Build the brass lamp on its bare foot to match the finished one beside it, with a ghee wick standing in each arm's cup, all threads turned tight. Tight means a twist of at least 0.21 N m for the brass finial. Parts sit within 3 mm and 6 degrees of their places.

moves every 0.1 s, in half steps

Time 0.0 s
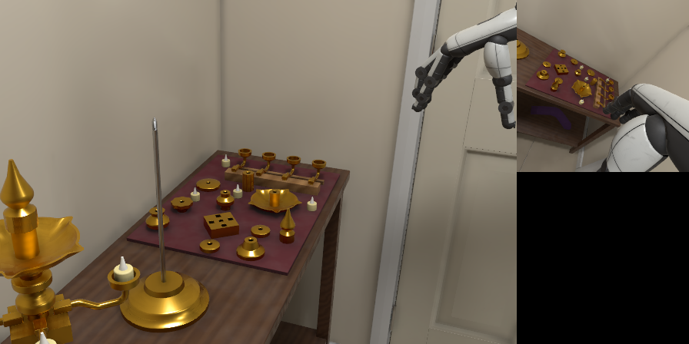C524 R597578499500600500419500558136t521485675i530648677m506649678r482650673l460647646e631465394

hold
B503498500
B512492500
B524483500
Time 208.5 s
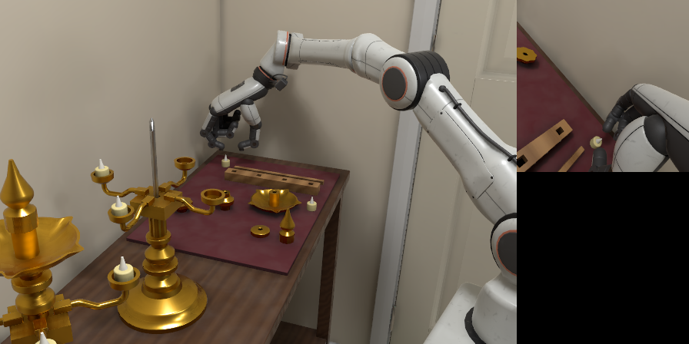C524 R487635587500600499400500502017t524540654i524594657m508561605r486557594l469555584e574566504

R501504515
hold
hold
R501496497500498500500
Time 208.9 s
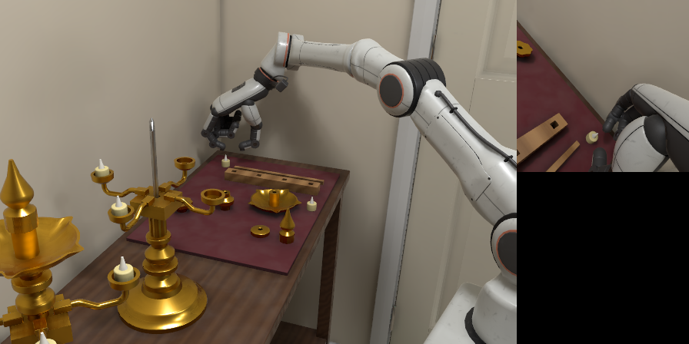C524 R487636589500600500400500502017t524540654i524594657m508561605r486557594l469555584e574568505

R501498497
R501498497500500500500
R494502497
R481510494
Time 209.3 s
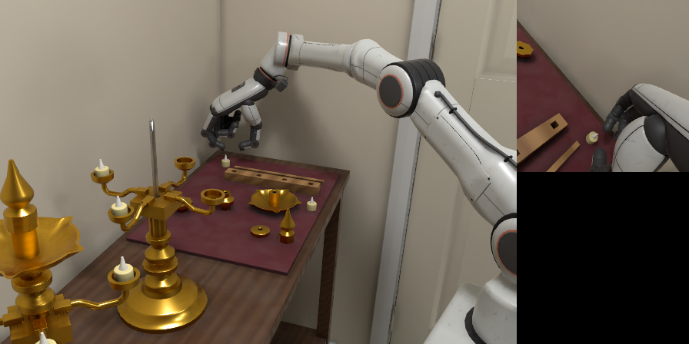C524 R487636589500600500400500502017t524540654i524594657m508561605r486557594l469555584e574569505

R476524493
R481530494
R492532498
R499528498
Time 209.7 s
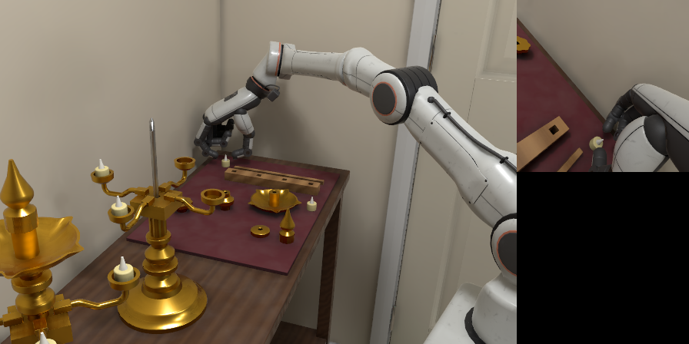C524 R482642588500600500400500502017t524540654i524594657m508561605r486557594l469555584e571573506

R502522499
hold
hold
hold
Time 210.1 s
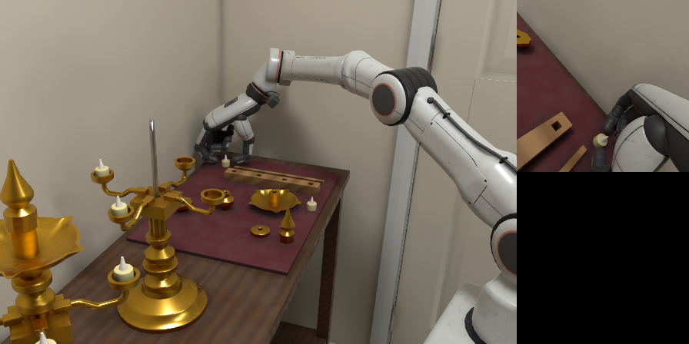C524 R482645588500600500400500502017t524540654i524594657m508561605r486557594l469555584e571573506

hold
R501498497
R500498496
hold
hold
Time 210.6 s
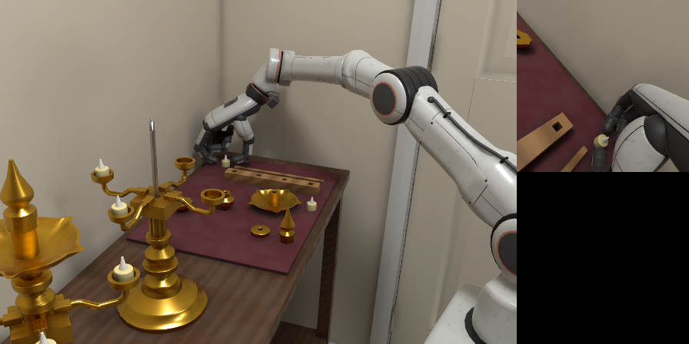C524 R482646588500600500400500502017t524540654i524594657m508561605r486557594l469555584e571572506

hold
Rt500504500i500494499
hold
hold
Rt500502500i500495500
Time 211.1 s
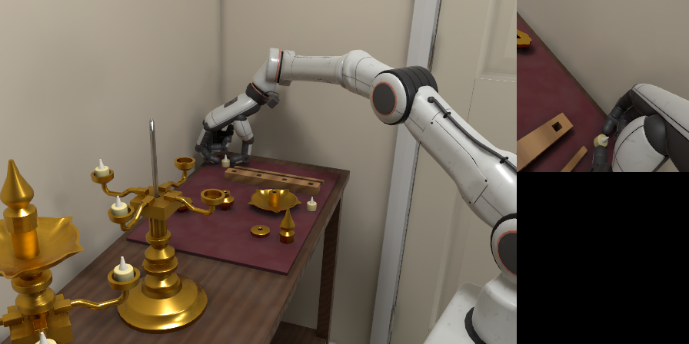C524 R482645588500600500400500502010t524543654i525589656m508561605r486557594l469555584e571572506

Rt500502500
Rt500502500i501495500m500501501
Rt500503500i501495500
Rt500504500i501495500
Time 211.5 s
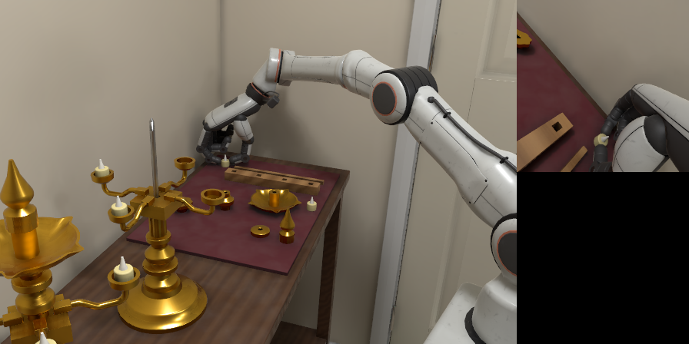C524 R482645588500600500400500502006t524545655i526585657m509562605r486557594l469555584e571572506

Rt500500499i500499499
Rt501500499i500499498m500500497r500500497l501501498
Rm500500496r500500496l501501497
Rt500503499i500497499m500500495r500500496l501501497
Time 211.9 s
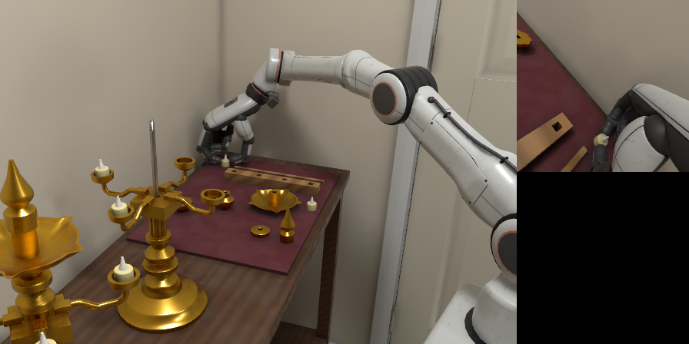C524 R482645588500600500400500502007t525545654i526584656m509562602r486557591l470556582e571572506

Rm500500496r500501497l500501497
hold
hold
R503476489
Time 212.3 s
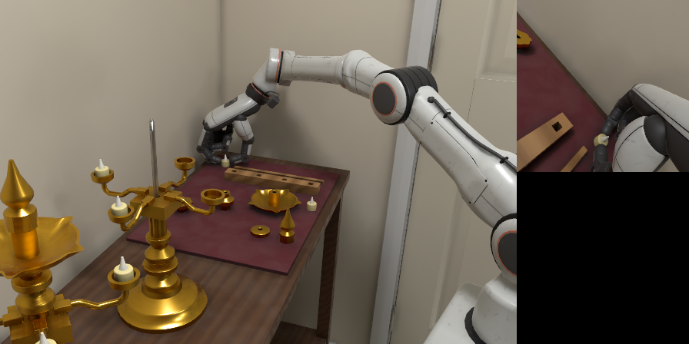C524 R482645587500600500400500502006t524546654i525584657m509562599r486558588l469557580e571572506

R510456476
R519452455
R527466437
R534470425500502500500
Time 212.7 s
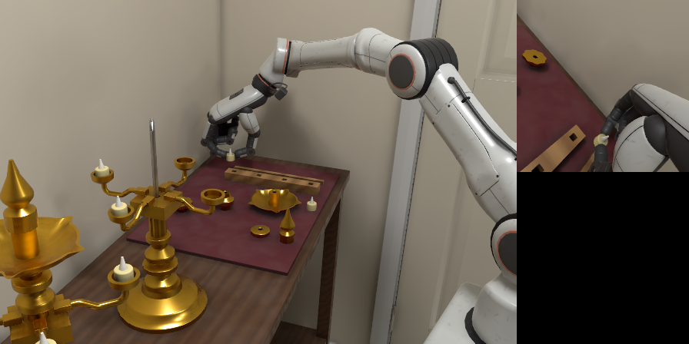C524 R487637577499600501400499502006t524546654i525584657m509562599r486558588l469557580e575558498

R539468413
R542466402
R543468399
R544468401
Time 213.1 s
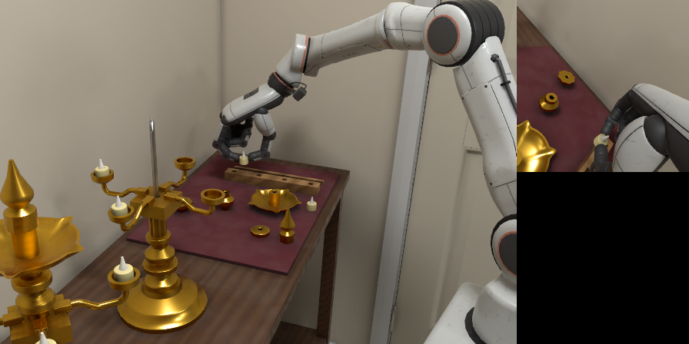C524 R496630556499600501400499503006t524546654i525584657m509562599r486558588l469557580e585539481

R544468401496502497500
R546466400
R545466398
R543466399
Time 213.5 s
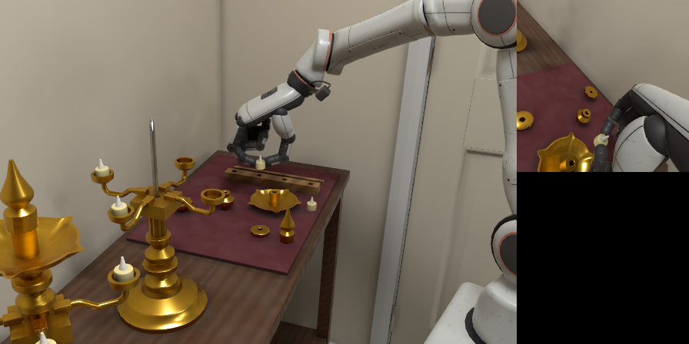C524 R506624535499600501400499504006t524546654i525584657m509562599r486558588l469557580e596527462

R542468402
R540466401499500498500
R532462396
R522462397496502497500
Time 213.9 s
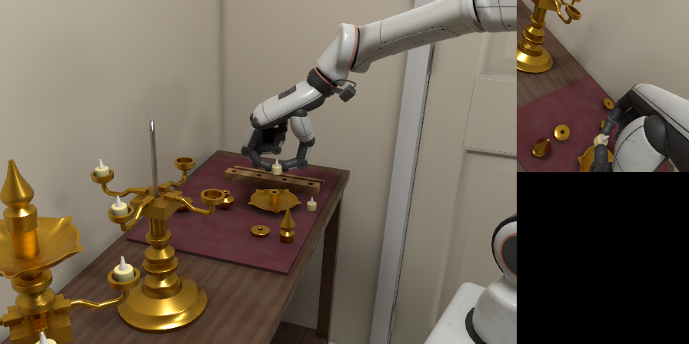C524 R514617513499600502400499505006t524546654i525584657m509562599r486558588l469557580e609522443

R509460395
R496460397
R486458398
R474456398497500499500
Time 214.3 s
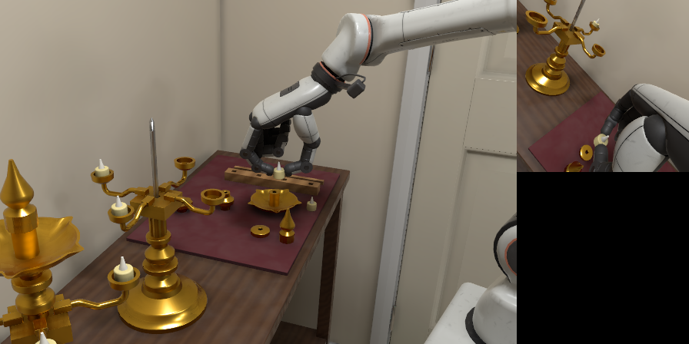C524 R513609490499600501400499506006t524546654i525584657m509562599r486558588l469557580e623523430

R461456403
R455458404497500499500
R452458408497502499500
R449456407
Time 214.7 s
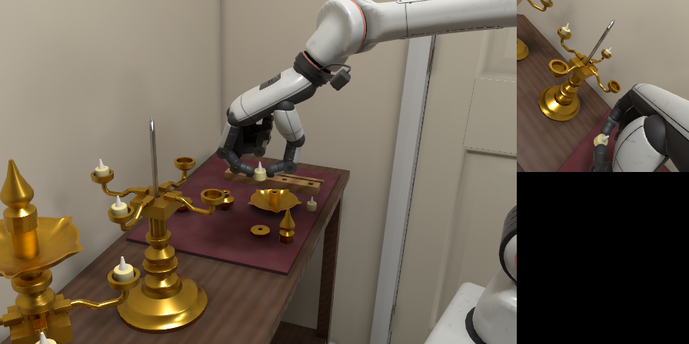C524 R503600470500600501400500508006t524546654i525584657m509562599r486558588l469557580e629524430

R449458410
R449458407
R451460410498500501500
R456464419
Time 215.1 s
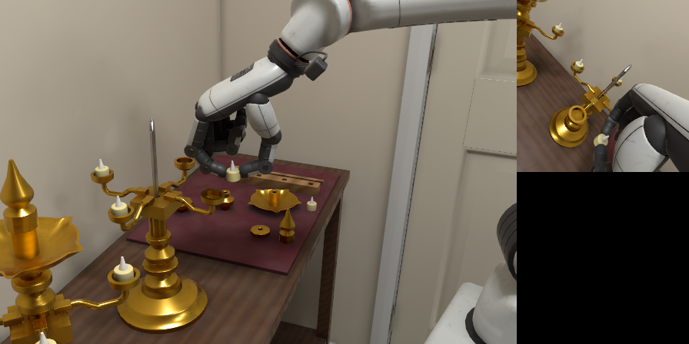C524 R492591450500600501400500508006t524546654i525584657m509562599r486558588l469557580e627523435

R466472437
R481482460496502502500
hold
R499496498498500501500
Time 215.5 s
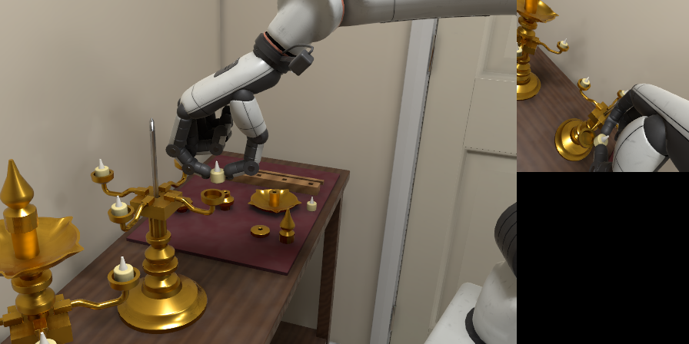C524 R488588443500600500400500509006t524546654i525584657m509562599r486558588l469557580e624522437

hold
hold
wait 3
R501500502
R502500504
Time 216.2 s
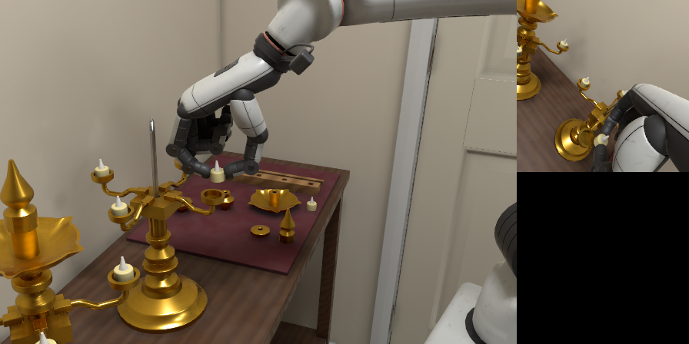C524 R488588443500600500400500508006t524546654i525584657m509562599r486558588l469557580e624522437

hold
hold
hold
R494502485498500501500
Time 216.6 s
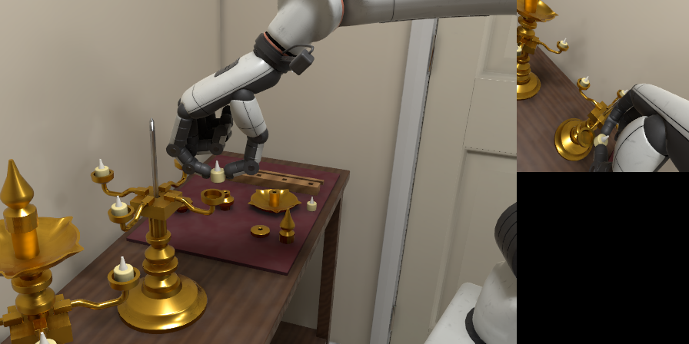C524 R488588443500600500400500509006t524546654i525584657m509562599r486558588l469557580e624522437

R487508473496500502500
R488516477496500502500
R494520489
R500518496
